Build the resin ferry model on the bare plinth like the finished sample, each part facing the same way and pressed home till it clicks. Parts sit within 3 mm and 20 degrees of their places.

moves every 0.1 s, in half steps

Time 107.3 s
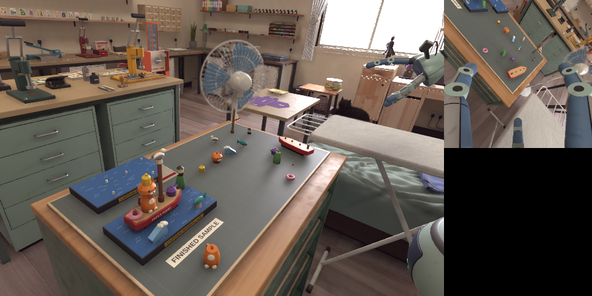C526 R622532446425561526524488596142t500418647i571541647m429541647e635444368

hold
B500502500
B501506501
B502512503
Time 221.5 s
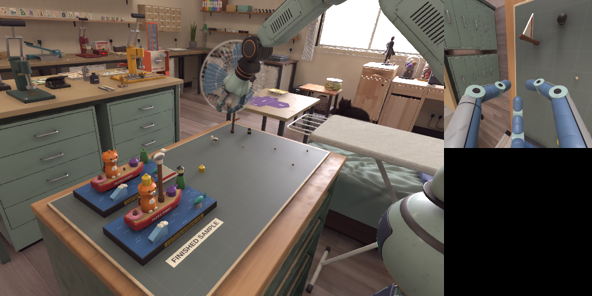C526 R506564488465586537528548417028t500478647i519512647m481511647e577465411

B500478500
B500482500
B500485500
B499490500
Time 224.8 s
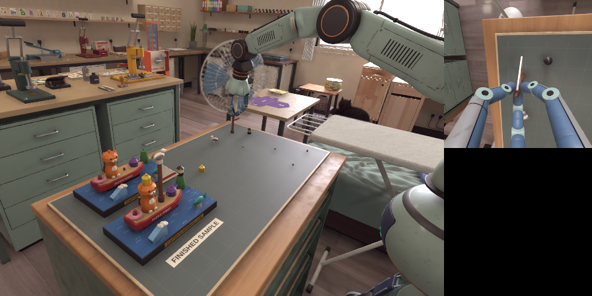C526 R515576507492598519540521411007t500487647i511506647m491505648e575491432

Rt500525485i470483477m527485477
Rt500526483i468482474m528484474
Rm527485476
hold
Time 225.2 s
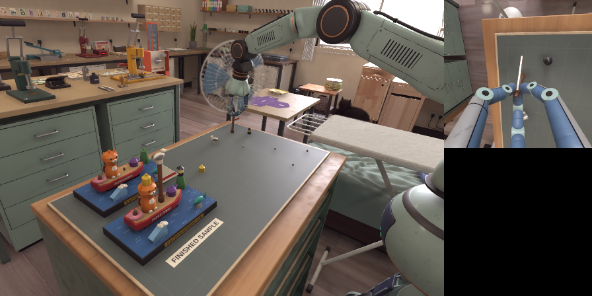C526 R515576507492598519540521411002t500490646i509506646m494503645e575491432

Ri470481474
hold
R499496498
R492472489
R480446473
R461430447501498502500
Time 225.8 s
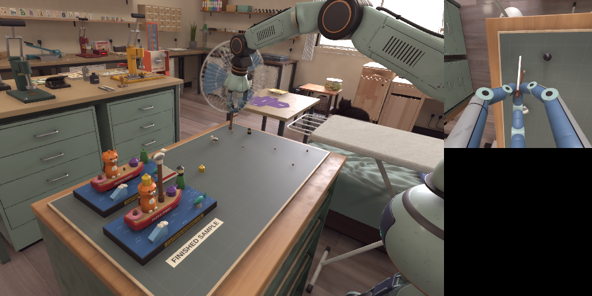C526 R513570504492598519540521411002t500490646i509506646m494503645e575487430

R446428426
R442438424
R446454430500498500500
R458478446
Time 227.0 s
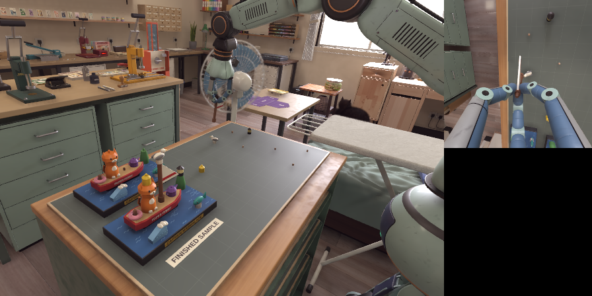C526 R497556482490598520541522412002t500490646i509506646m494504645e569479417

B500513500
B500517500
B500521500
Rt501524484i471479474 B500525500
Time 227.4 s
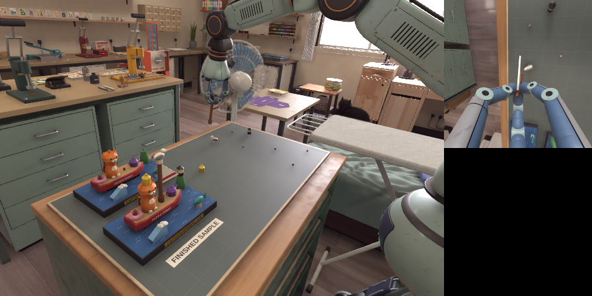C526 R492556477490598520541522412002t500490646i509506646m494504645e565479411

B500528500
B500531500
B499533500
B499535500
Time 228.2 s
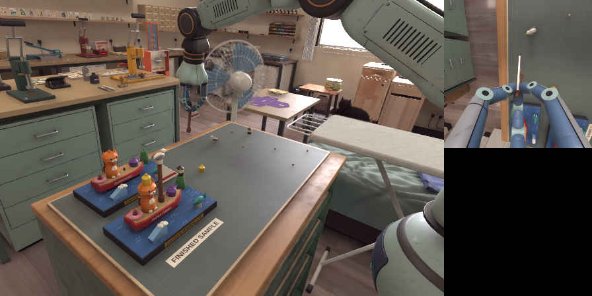C526 R475556453490598520541522412002t500490646i509505646m494504645e548479388

Rt501525484 B500537501
Rt501525484 B499536500
Rt501525484 B499534500
Rt502525484 B500531500
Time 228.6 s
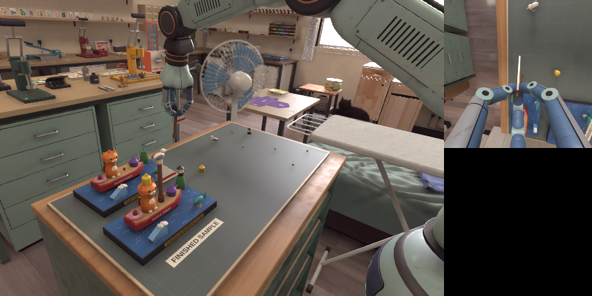C526 R466556440490598520541522412002t500490646i509505646m494504645e538479375

Rt502525484m525486479 B500529500
Rt502525484 B500526500
Rt502525484 B500523500
Rt502525484 B500518500
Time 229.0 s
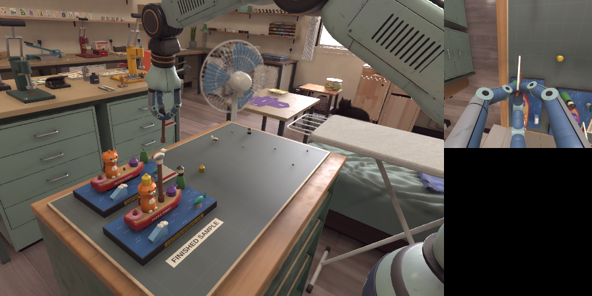C526 R459556430490598520541522412002t500490646i509505646m494504645e531479365

Rt502525483i470479472 B500514500
Rt502525483 B500510500
Rt502525483 B500506500
Rt502525483
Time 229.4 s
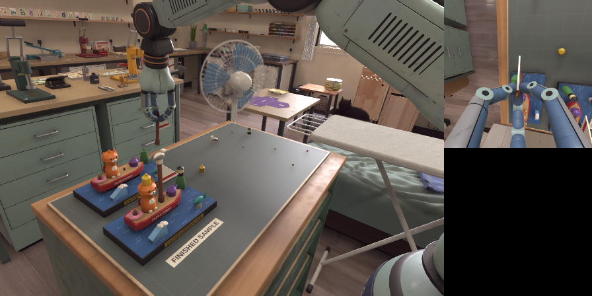C526 R456556427490598520541522412002t500490646i509505646m494504645e529479362

Rt502525483
Rt502525484m525487480
Rt502525484
Rt502525484i469478472
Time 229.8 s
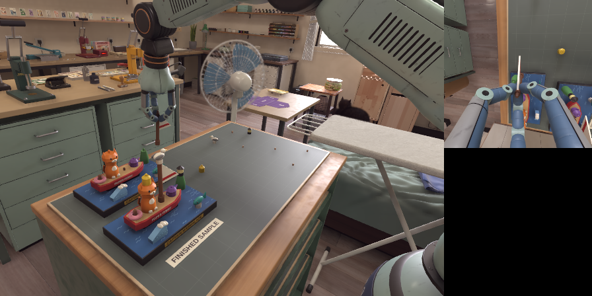C526 R456556427490598520541522412002t500490646i509505646m494504645e529479362

Rt502525483
Rt502525483
Rt502525483m524487480
Rt502525483
Rt502525483i469478471
R494494492t502525483
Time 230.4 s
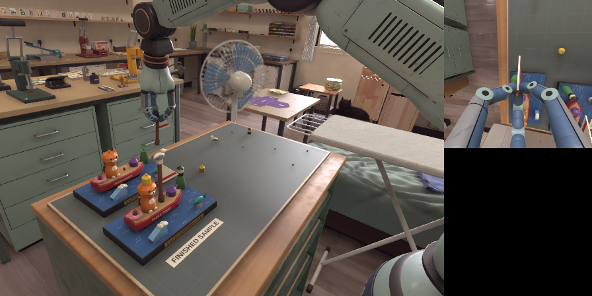C526 R456556427490598520541522412002t500490646i509505646m494504645e529479362

R480482473t502525483
R462476448t502525483m524487481
R446482426t502525483
R438496414t502525483
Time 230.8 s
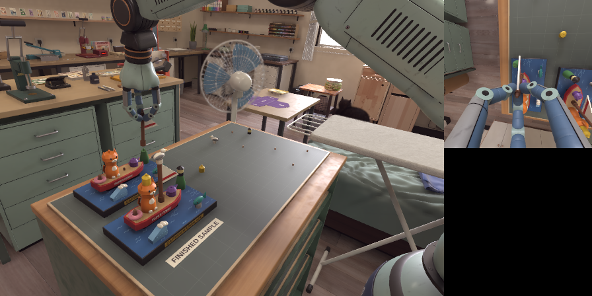C526 R447552414490598520541522412002t500490646i509505646m494504646e525477356

R443516425t502525483
R455530441t502525483
R471538464500500500500t502525483
R484532482t502525483m523487481
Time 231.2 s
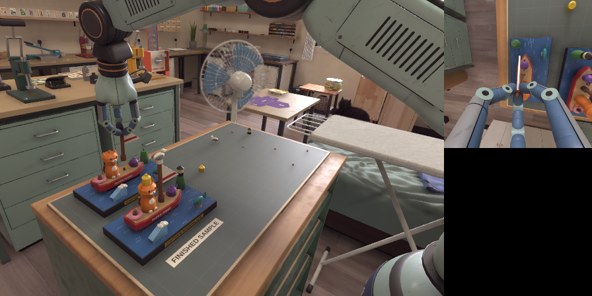C526 R438559403491598520541522412002t500490646i509505646m494504646e520481351

R494518495t502525483
Rt502525483i469478470
Rt502525483
Rt502525483
R501498502498500497500t502525483m523488482
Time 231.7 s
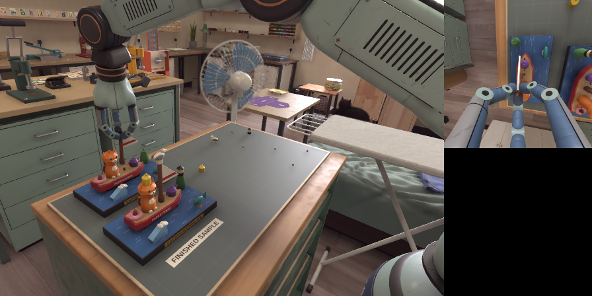C526 R438560402490598520541522412002t500490646i509505646m494504646e519482351

R500494503490496490500t502525483
R497494502485494486500t502525483
R498504501485494486500t502527482i467477468m525486480
R500508500490496490500t502530478i464475462m528484475
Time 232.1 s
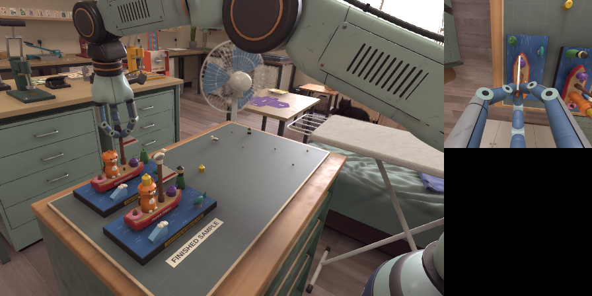C526 R438560402498599511546511412002t500490646i509505646m494504646e515494354

Rt502532475i462474457m531483470
Rt503529479i465476463m527485476
R502500499t503525483i469478470m522488482
Rt503525483m522488483
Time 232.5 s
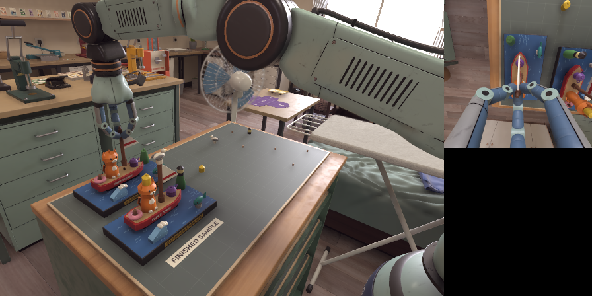C526 R438560402500600510547508412002t500490646i509505646m494504645e514498355

Rt503525483i468477469
R500500500500502503500t503525483
R503500500500510510500t503525483
R504498502499512513500t503525483
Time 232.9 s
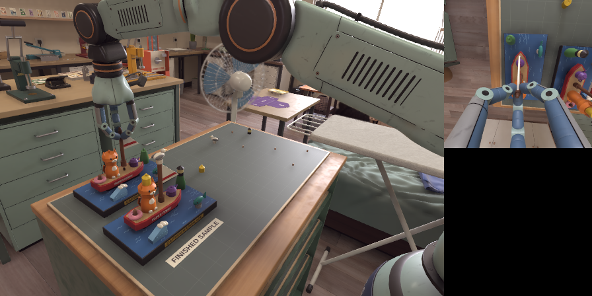C526 R438561403497600509544510411002t500490646i509505646m494504645e515493355

R504498502499508508500t503528480i465476464m526486478
Rt503525483i468477469m522488483
Rt503525483
Rt503525483
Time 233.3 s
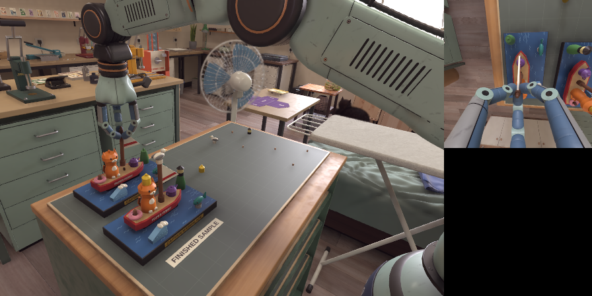C526 R438560403494599509540511409002t500490646i509505646m493504645e517490355

R499500498502500499500t503525483m522489483
R498502497506500495500t503525483
R495504496510500493500t503525483
R495502496t503525483
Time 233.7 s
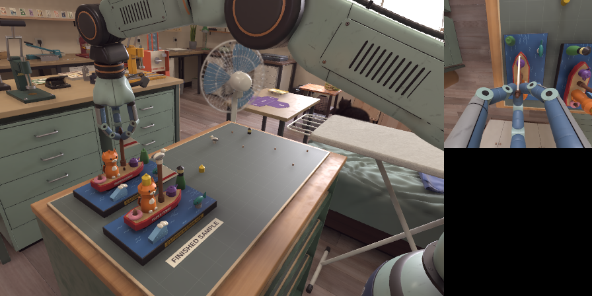C526 R438561402497599513540513409002t500490646i509505646m494504645e516491353

Rt503525483
Rt503525483i468476468
Rt503525483
R500502500t503525483m522489484
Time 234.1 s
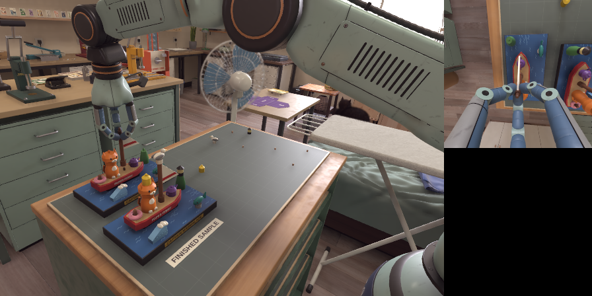C526 R438561402497599514540513410002t500490646i509505646m494504645e515491353

R501504502502500499500t503525483
R503508500t503525483
R502510499t503525483
R500510500t503525483
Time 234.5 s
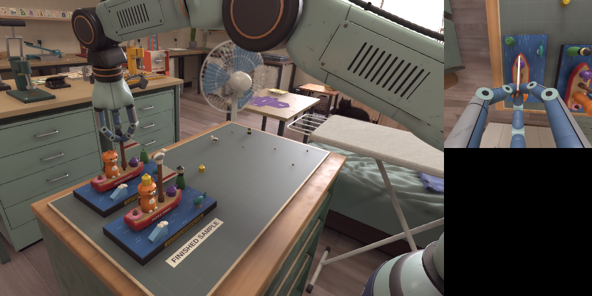C526 R438562402498599514540514410002t500490646i509505646m494504646e515491353

R500510500t503525483
R500510500t503525483m521489484
R500508500t503525483
R500510500t503525483
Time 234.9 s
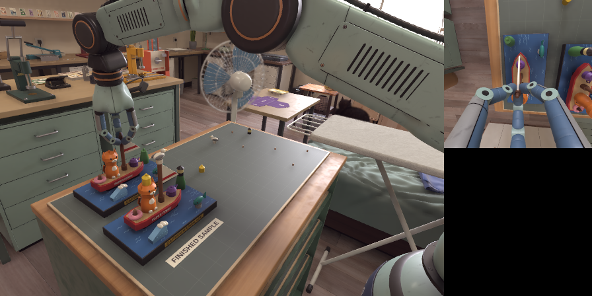C526 R438564402498599514540514410002t500490646i509505646m493504646e515492353

R500510500t503525483
R500514500499500498500t503528480i465475462m525487480
R500518500t503531477i462474457m528485476
R500522500t503533473i460473453m531483471
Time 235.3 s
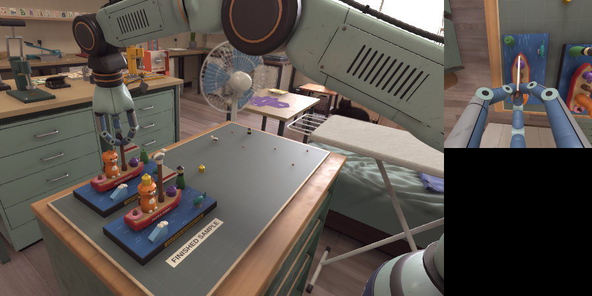C526 R438565402498599514540514410002t500490646i509505646m494504645e515493353

R501524502t503533474i463474459m531483472
R501526502t500532475i461478460m536480461
R501530502t500532476m536480462
R503534500
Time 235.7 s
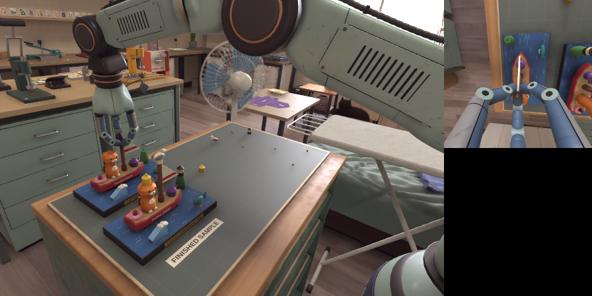C526 R438565402497599515540514410001t500491645i509506645m494503644e515493353

R503538500
R501540502
R497502502500500500500
R498502501499500498500
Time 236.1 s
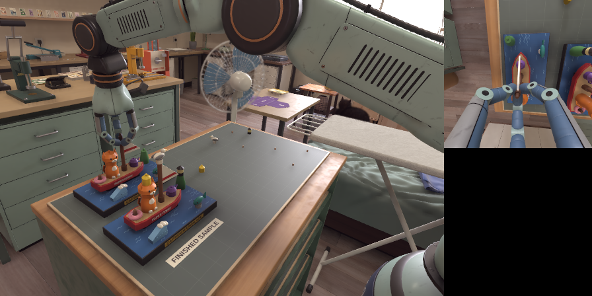C526 R438565402498599515541515410001t500491645i509506645m494503644e515492353

hold
hold
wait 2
R501502502
R501498502
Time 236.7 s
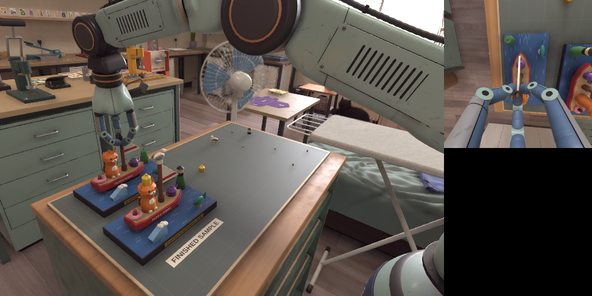C526 R438565402498599515541514410001t500491645i508506645m494503644e515492353

hold
hold
Rt500517490i477486484m521488484
Rt500499500i499500500m501500500
Rt500498500i501501500m498501500
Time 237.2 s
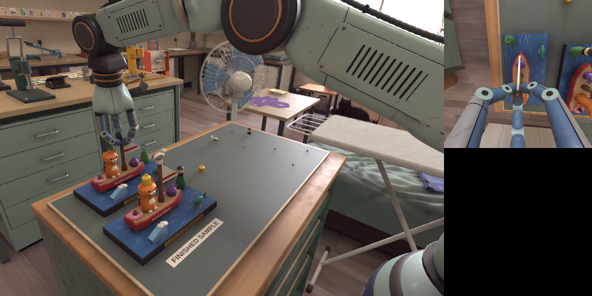C526 R438565402498599514541514410005t500489646i510507647m493504646e515492353

Rt500497499i503502499m497502499
Rt500495499i504502499m495503499
R502502499499500498500t500494500i505502500m493504500
Rt500496501m495504502
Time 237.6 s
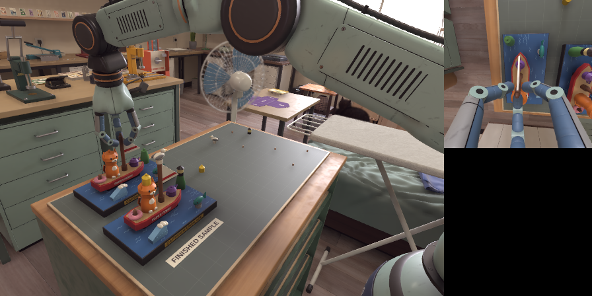C526 R438565402499599514541513410016t500483646i514509646m487507645e515493353

R500500500t500499501i502500501
hold
hold
hold
R507472502501502504500t500494500i505503500m494503500
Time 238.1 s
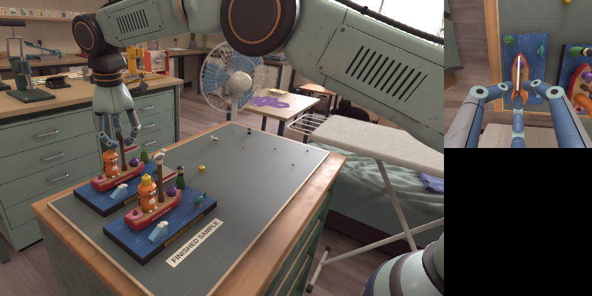C526 R438565402499599514541513410019t500483646i516509647m485509647e515493353

R515442507501508512500t500491500i508505500m492504500
R530430510503518525500i507504500
R543436515504530539500
R565460522503548548500m498501500
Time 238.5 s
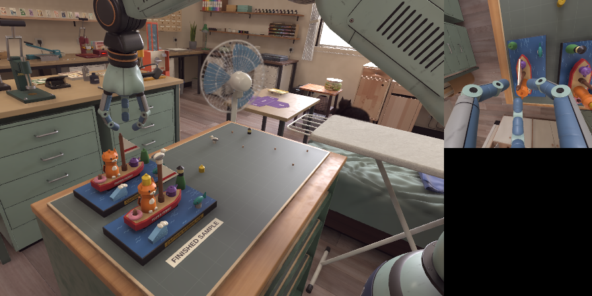C526 R443551405482597517525522406035t500474646i523513647m478513647e527471351

R584496530498564548500
R592532537492572540500
R591558540486572528500
R585578539480570517500
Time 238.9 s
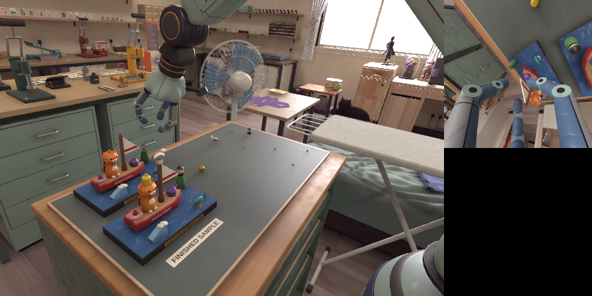C526 R461556413465590526470516406037t500474646i523513647m477513647e542457350

R579584537480566510500
R575588535477562502500
R572588534471560494500
R561580532464554484500
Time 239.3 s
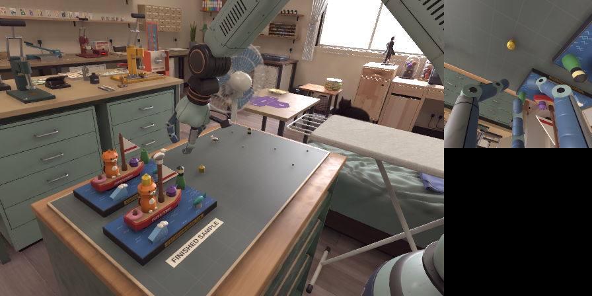C526 R478575421475594524429499429037t500474646i523513647m477513647e542462359

R550568528462546478500
R538552522470534480500
R529536516479522485500
R516520508489510491500
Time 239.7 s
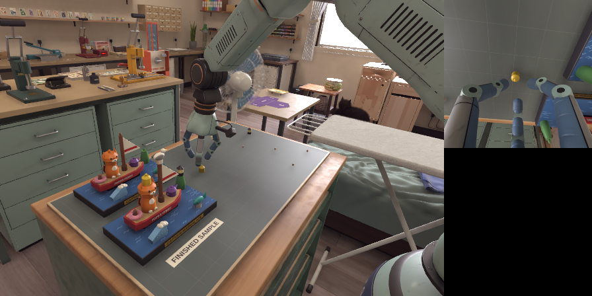C526 R487587425492600506413496452037t500474646i523513647m477513647e539474369

hold
R500500500
R502500499500500500500
Rt500503500i497498500m503498500
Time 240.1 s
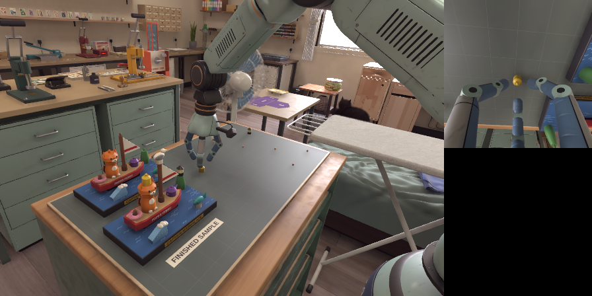C526 R488588426494600504412496453037t500474646i523513647m477513647e539476370

R500510500t500504500i495498500m504498500
R500522500t500504500i495498500m504498500
R500528500t500504500i495497500m504498500
R500526500t500504500i495497500m504498500
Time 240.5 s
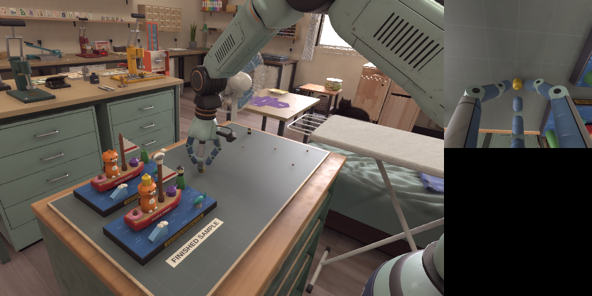C526 R488592426494600504412496453027t500478646i518511647m481511647e538478371

R500520500t500504500i495497500m504498500
R500514500t500504500i495497500m504497500
R500508500t500504500i495497500m504497500
Rt500504500i495497500m505497500
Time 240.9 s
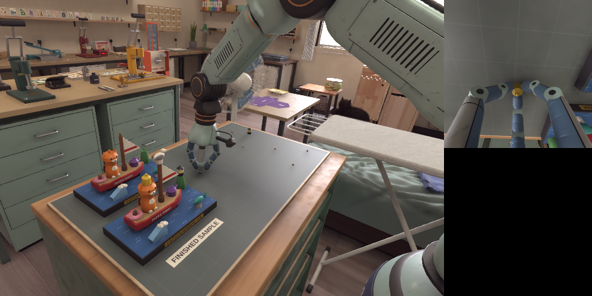C526 R488595426494600504412496453016t500483646i513508647m485508647e537480372

Rt500499500i499499499m505498500
Rt500510495i486492491m514492492
Rt500523486i471483476m528484477
Rt500529481i465480469m533481469
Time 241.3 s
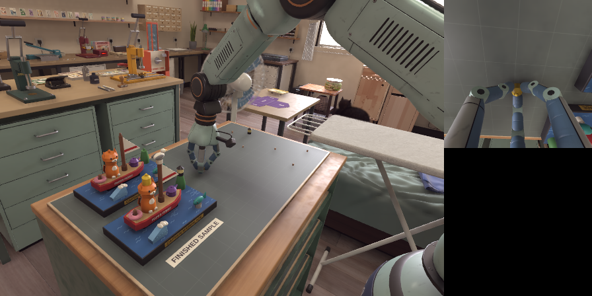C526 R488595426494600504412496453011t500485646i511506646m488506646e537480372

Rt500524485i470483476m528484477
hold
hold
R492472496t500523486
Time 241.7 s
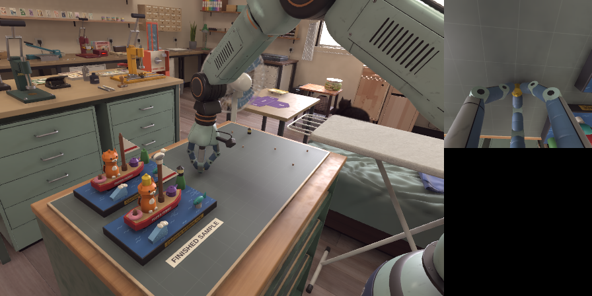C526 R488595426494600504412496453011t500485645i511506646m488506646e537480372

R480444490
R458426476
R437420464
R425418458499502498500
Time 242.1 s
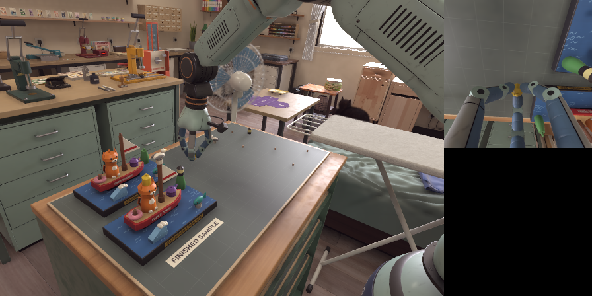C526 R480580421493600504412496453011t500485645i511506646m488506646e536474366

R420420455
R417426454498502501500t500527483i468481472m532483473
R414428454500502503500t500523486i471483477m528485478
R412434450500502503500t500526483i468481472m532482473
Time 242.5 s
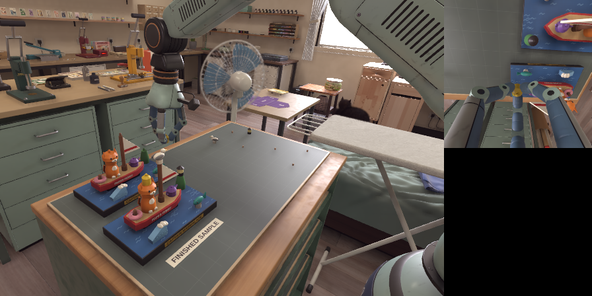C526 R462563411493600503411496455010t500485645i511506646m488506646e531473359

R408438448500504503500t500529480i465479467m535481468
R405454448t500526483i468481472m532482473
R403476449498502501500t500529481i465479468m534481469
R419512457t500532478i462477463m537479464
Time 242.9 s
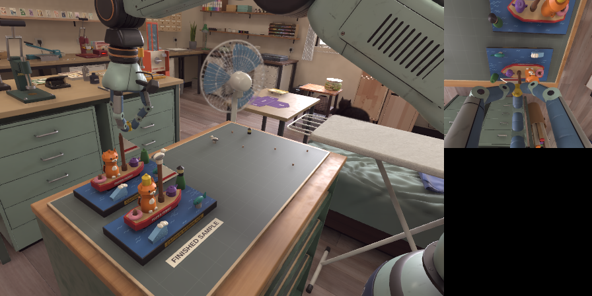C526 R442553399493600503410495457010t500486645i511506646m488506645e521482354

R442542471
R467552485
R486546495t500527482i467480470m533481471
R496526498t500523486i472482477m528484477
